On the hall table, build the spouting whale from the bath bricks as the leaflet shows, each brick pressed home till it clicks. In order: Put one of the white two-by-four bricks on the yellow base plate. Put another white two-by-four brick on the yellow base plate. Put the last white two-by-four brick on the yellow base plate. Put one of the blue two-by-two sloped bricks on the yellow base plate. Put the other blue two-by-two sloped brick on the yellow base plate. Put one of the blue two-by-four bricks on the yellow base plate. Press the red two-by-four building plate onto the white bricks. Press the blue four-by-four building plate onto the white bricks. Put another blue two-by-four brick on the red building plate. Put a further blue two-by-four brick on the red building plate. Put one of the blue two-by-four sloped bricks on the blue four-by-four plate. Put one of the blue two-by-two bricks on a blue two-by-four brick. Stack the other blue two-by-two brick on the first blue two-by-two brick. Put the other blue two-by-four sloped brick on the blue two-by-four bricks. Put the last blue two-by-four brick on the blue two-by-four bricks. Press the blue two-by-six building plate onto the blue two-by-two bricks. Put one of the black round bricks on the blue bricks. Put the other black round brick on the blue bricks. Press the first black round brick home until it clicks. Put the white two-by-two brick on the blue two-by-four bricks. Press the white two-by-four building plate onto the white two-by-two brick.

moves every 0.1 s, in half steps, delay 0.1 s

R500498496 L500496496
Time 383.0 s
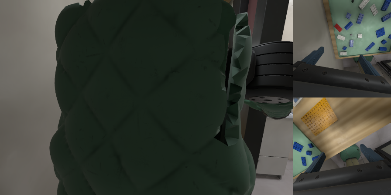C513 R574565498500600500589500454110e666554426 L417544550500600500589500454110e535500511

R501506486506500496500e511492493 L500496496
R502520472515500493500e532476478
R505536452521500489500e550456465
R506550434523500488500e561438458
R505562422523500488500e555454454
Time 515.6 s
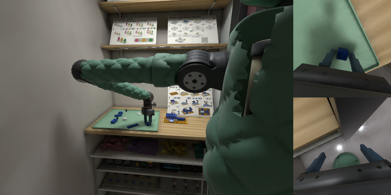C513 R647616445511594532595500468110e765564411 L503616517500600500558500419048e421509436

hold
hold
hold
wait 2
L503492497
L505466497
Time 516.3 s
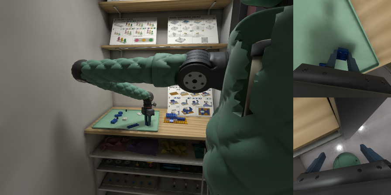C513 R647616445511594532595500467110e765564411 L503616517500600500558500419030e421509436

L508440500
L523442505500506500500
L545458510500514500500
L566472517500520500500
L583474525500526500500
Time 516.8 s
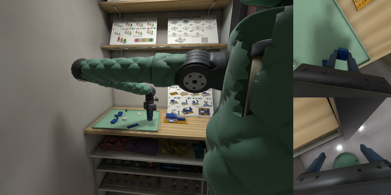C513 R647616445511594532595500467110e765564411 L508605518500600500554500416030e421509436

L600474528500532500500e546596572
L613472533500536500500
L620480533502538500500
L620492533502538500500
L620496533500536500500
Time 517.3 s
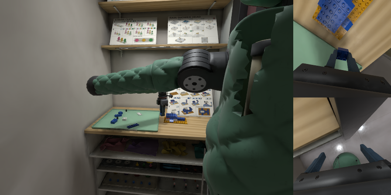C513 R647616445511594532595500468110e765564411 L535600527500600500526500403030e433533454

L620498533500538500500
L608498530502534500500
L597496526502528500500
L583496521502522500500
L566496517502518500500
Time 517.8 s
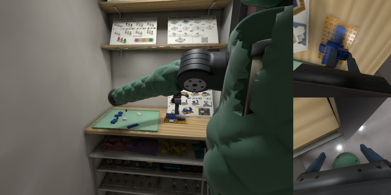C513 R647616445511594532595500468110e765564411 L565600537500600500494500400030e456552475

L546496512500512500500
L533500507500508500500e536510524
L520516504
L512530501
L507524497500500498500
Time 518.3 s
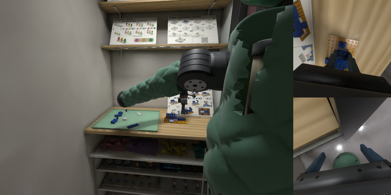C513 R647616445511594532595500467110e765564411 L577601541499600500483500401030e466556482

hold
hold
hold
hold
L500514498
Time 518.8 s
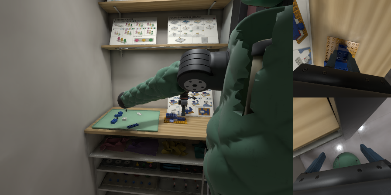C513 R647616445511594532595500467110e765564411 L578604541500600500483500401030e466558482

L498530498
L503526497
L505512497
L501502496
L495498495
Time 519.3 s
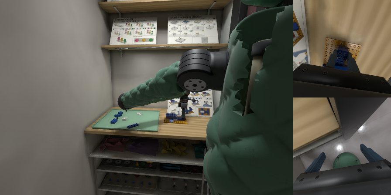C513 R647616445511594532595500468110e765564411 L578610541500600500483500401030e467560481

L497498497
L502496500
L505496497
L502498492
L499506494
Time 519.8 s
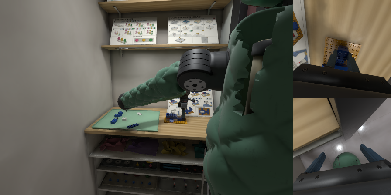C513 R647616445511594532595500468110e765564411 L578610541500600500483500401030e467560481

L499514496
L501516496500500502500
hold
L500506498
L500498500
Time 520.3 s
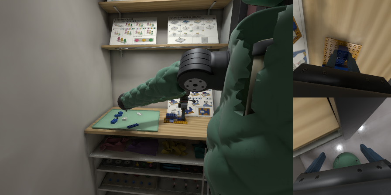C513 R647616445511594532595500468110e765564411 L578611540500600500483500401030e467560481

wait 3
L501496496
hold
L501496496500500500500
hold
L500496498500500500518
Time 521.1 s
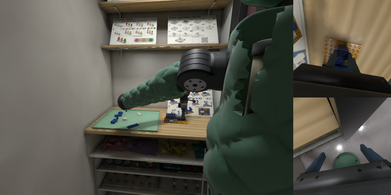C513 R647616445511594532595500468110e765564411 L578611540500600500483500401030e467560481

hold
hold
hold
L500494498
L500472498
L496446499
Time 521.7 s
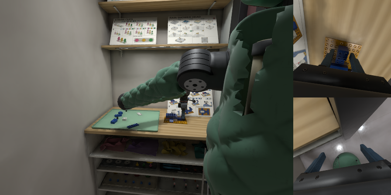C513 R647616445511594532595500467110e765564411 L578611541500600500483500401048e467560481

L481446504
L463466510500504500500
L441482518500508500500
L421492523500508500500
L403496530500510500500
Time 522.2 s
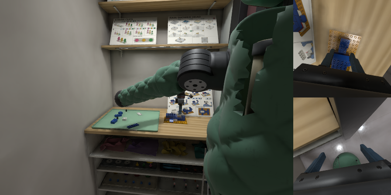C513 R647616445511594532595500468110e765564411 L570601543500600500480500402048e461554479

L390498533500512500500
L384496534502512500500
L384496534502514500500
L385496536500514500500
L385498536500512502500
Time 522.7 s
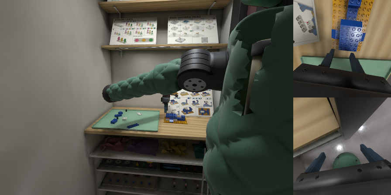C513 R647616445511594532595500467110e765564411 L540601552500600500469500405048e445543468

L384500536500512502500
L384504534500514500500
L382504535502514500500e478474479
L384504534502512500500e483476484
L386504534502512500500
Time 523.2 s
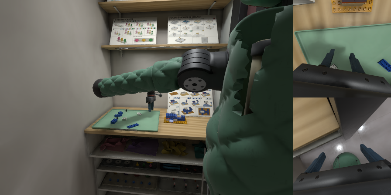C513 R647616445511594532595500467110e765564411 L507603562500600500457500410048e435533458

L386506534500512500500
L383506536500512500500
L383506536502514502500
L383504536502514502500
L385504536502512500500
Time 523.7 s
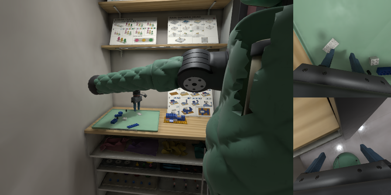C513 R647616445511594532595500467110e765564411 L475605572500600500447500415048e432529454

L393504531502510500500
L401504529502510502500
L417502524500508502500
L436502519500506500500
L452500514502504500500e518512522
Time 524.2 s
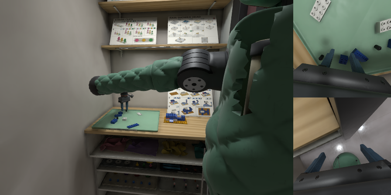C513 R647616445511594532595500467110e766564410 L447607580500600499439500421048e433530456

L465498509502504502500
L479496503
L489496502
hold
L500496498
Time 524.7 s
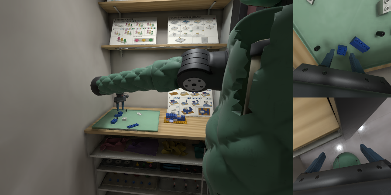C513 R647616445511594532595500468110e766564410 L438608583500600500436500423048e434531458

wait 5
L501494496
hold
hold
hold
L501516496
L501536496500498500500
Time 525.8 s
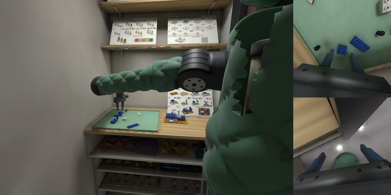C513 R647616445511594532595500467110e766564410 L437608583500600500436500423048e434531458

L503536497
L502522498
L500508498
hold
hold
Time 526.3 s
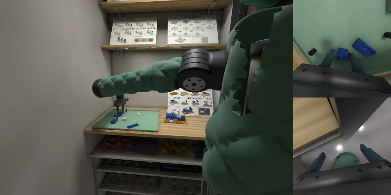C513 R647616445511594532595500468110e766564410 L438616583500600500437500422048e436534459

hold
L501496496500500500472
hold
hold
hold
hold
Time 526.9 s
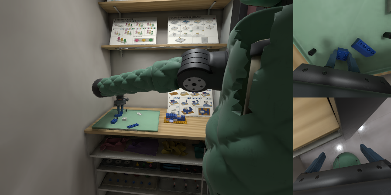C513 R647616445511594532595500467110e766564410 L438616583500600499437499422031e436534459

hold
L500490498
L503464497
L510440494
L525444489502498500500
L545464483500496500500
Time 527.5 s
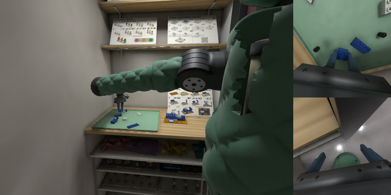C513 R647616445511594532595500467110e766564410 L439608583500600500437500422030e434531457

L567480476500494500500
L582488471500490498500
L602488465500488498500
L613486462500488500500
L620486459500488500500
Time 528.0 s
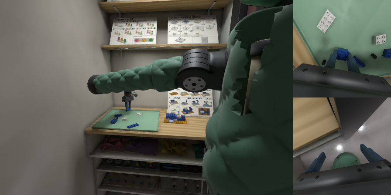C513 R647616445511594532595500467110e766564410 L461604576500600500444500417030e432528454

L617486461498488498500e511510515
L620486459498488498500
L619486461500486500500
L617488461500486500500
L617488461498488498500
